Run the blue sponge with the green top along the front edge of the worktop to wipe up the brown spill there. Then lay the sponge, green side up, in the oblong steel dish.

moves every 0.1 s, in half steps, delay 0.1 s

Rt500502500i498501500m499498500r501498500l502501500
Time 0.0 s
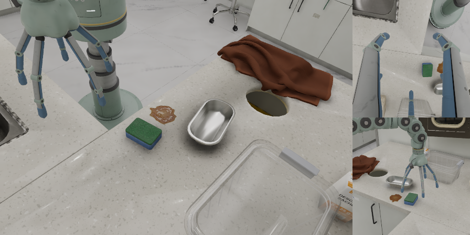C548 R451598354500600500600500506182t500400692i595469692m559581692r441581692l405469692e440500401

Rt500498498i495502500m497496500r501498499l502501499
Rt500499498i481506505r502498499l503501499
Rt500500499i481506505m496495501r502497500l504501500
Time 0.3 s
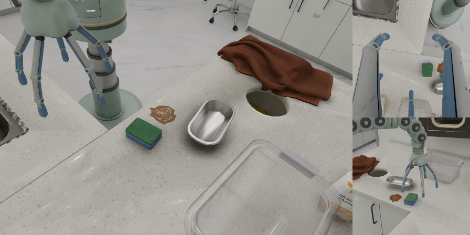C548 R451598354500600500600500506182t500400691i591470692m556578692r443579691l407470691e440500401

Rt500504501i481506504m496494501r504495501l506502501
Rt500505501i480506503m496494501r504494501l507502501
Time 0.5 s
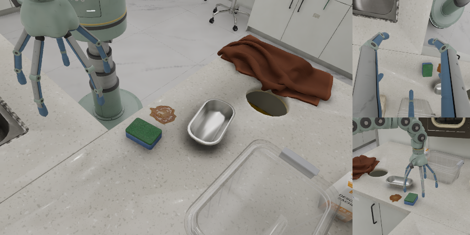C548 R451598354500600500600500506180t500400690i577475696m555575692r444577691l410471691e440500401

Rt500505501i480506502m496495500r504495500l506502500
Rt500504501i480506501m496495500r504495500l506502500
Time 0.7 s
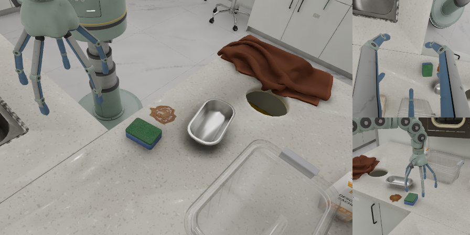C548 R451598354500600500600500506170t500404691i565479698m552571693r447573692l414472692e440500401

Rt500505501i481506500m496495500r504495500l506502500
Rt500505501i481506499m496495500r504494500l507502500
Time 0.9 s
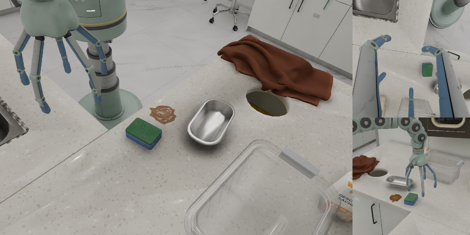C548 R451598354500600500600500506163t500406691i552483698m549568693r449570692l418473692e440500401

Rt500505501i481506498m496495500r504495500l506502500
Rt500505500i481506497m496495499
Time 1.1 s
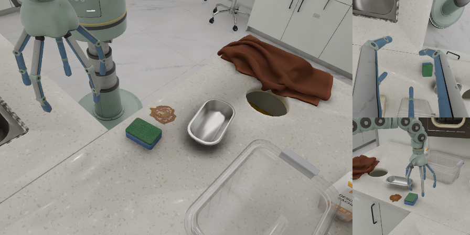C548 R451598354500600500600500506155t500410692i541487698m547565693r452566692l422475692e440500401

Rt500506500i481506496m497495499
Rt500507500i482506495m497496499
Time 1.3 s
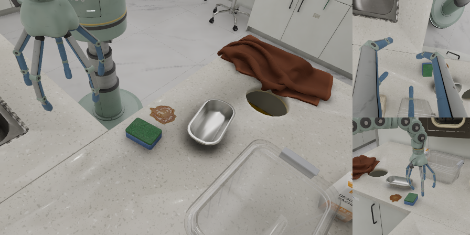C548 R451598354500600500600500506148t500414692i529491696m544561692r453564692l425475692e440500401

R503504501500502500500t500509500i482506495
R516518501496512500500t500510500i482506494
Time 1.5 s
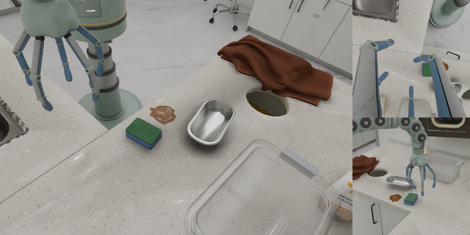C548 R451598354500600500600500506143t500418692i517494692m542558692r453564692l425476692e440500401

R530532503489522501500t500508499i483506493
R542542508487528502500i483505492
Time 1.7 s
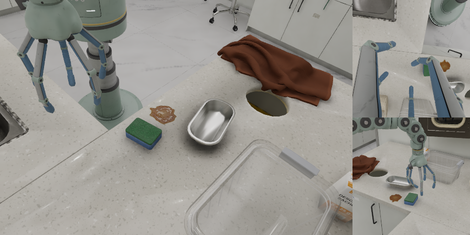C548 R454600354500600498600500500138t500425692i506498689m542558691r453564692l425476692e441501402

R547546508487532500500i485505492
R547550505485534501500i489504493
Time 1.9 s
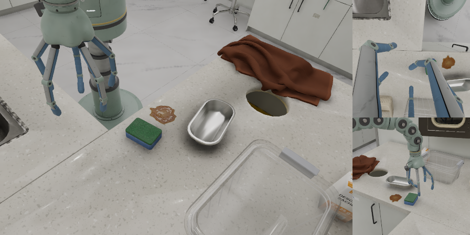C548 R458605354499600493599500489136t500428691i495502684m542558691r453564692l425476692e445501403

R548552507485534501500i493502494
R548550507485532501500i496501495
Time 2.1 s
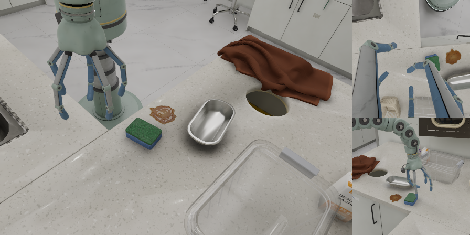C548 R463610355497599489597500477136t500428691i488504679m542558691r453564692l425476692e450503405

R547550505485532501500i496501495
R549550504485534501500i496501495
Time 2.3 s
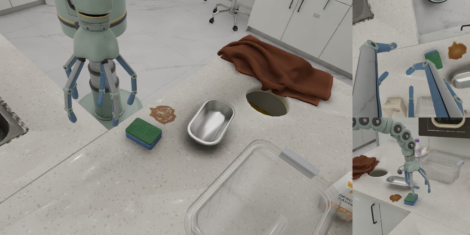C548 R468616355495599484594499465136t500428691i486505676m542558691r453564692l425476692e456506407

R552548505485534501500i497501495
R554548504485534501500
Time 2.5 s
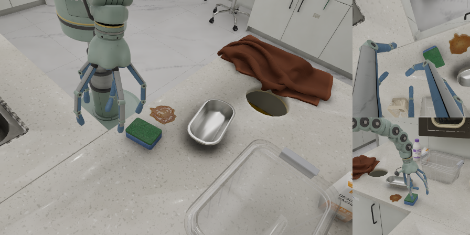C548 R473621355492598480589498454136t500428691i483506673m542558691r453564692l425476692e461510408

R559550506485532501500
R564550506485532501500
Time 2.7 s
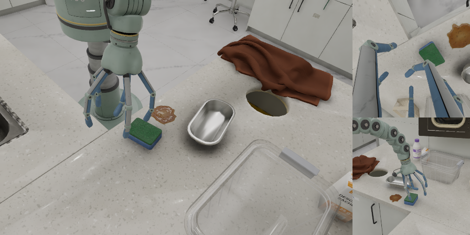C548 R479626355489596476583495444136t500428691i482506670m542558691r453564692l425476692e467515410

R564546506485532501500
R555538503487526500500
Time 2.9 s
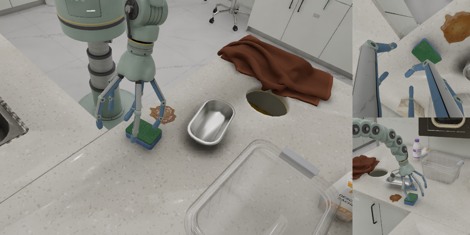C548 R485631356485595472575493435136t500428691i482506670m542558691r453564692l425476692e473521411

R540528504491518500500
R523514502495510498500
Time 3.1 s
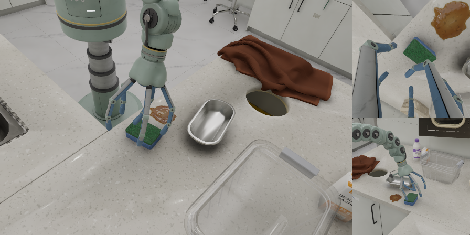C548 R490635356482594470569490429136t500428691i482506670m542558691r453564692l425476692e478528413

hold
hold
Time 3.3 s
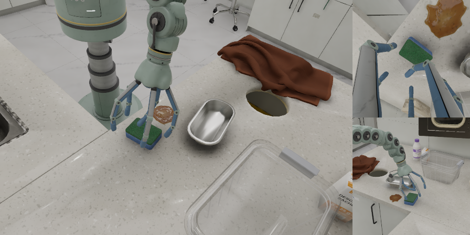C548 R492636356482593469567489427136t500428691i482506670m542558691r453564692l425476692e480531413

hold
R498502501
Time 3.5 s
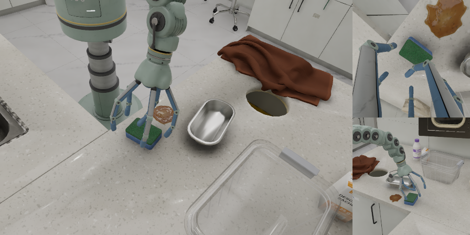C548 R492636356482593469567489427136t500428691i482506670m542558691r453564692l425476692e480531414

R498512501
R498524501
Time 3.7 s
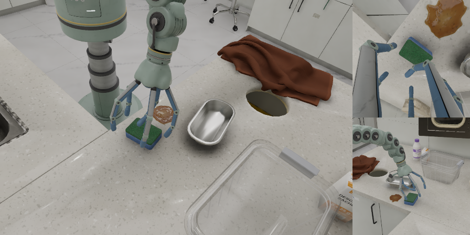C548 R492636356482593469567489427136t500428691i482506670m542558691r453564692l425476692e480531414

R498532501
R496532502
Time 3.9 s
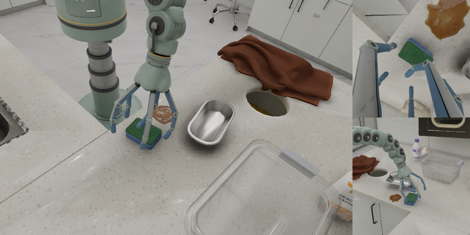C548 R492639356482593469567489427136t500428691i482506670m542558691r453564692l425476692e480533413

R498530501
R500524500
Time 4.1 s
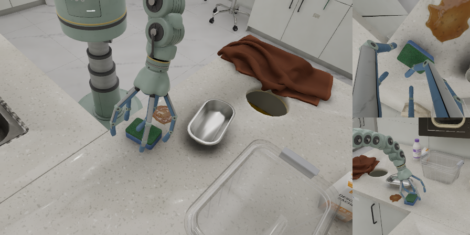C548 R491643357482593469567489427136t500428691i482506670m542558691r453564692l425476692e480536413

R499514498
hold
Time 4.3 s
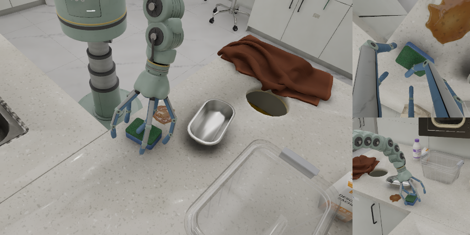C548 R491645357482593469567489427136t500428691i482506670m542558691r453564692l425476692e480539413

hold
hold
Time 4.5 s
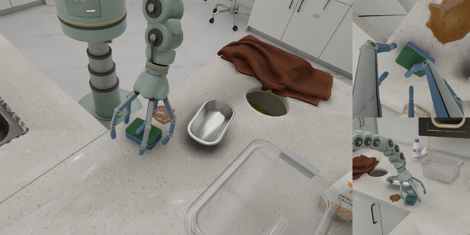C548 R491645356482593469567489427136t500428691i482506670m542558691r453564692l425476692e480539413

Rt500525500m488484500
hold
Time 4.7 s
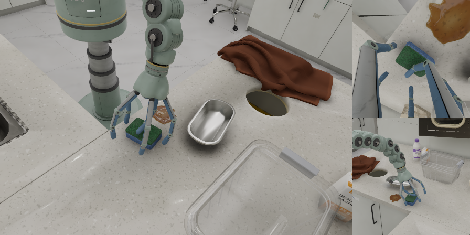C548 R491645356482593469567489427136t500428691i482506670m542558691r453564692l425476692e480539413

Rt500521500m488484500
Rm494491500
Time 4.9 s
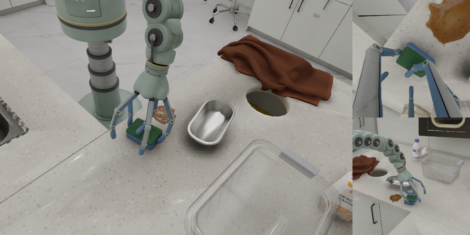C548 R491645356482593469567489427111t500449692i482506670m533545692r453564692l425476692e480539413

hold
hold
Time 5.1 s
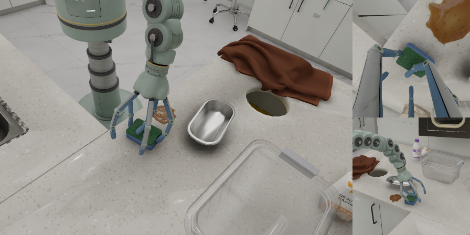C548 R491645356482593469567489427108t500451692i482506670m531543692r453564692l425476692e480539413

hold
hold
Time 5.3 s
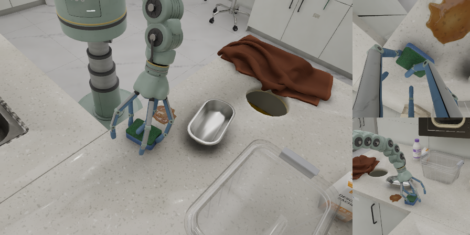C548 R491645356482593469567489427107t500451692i482506670m530542692r453564692l425476692e480539413

hold
R499484507500502500500
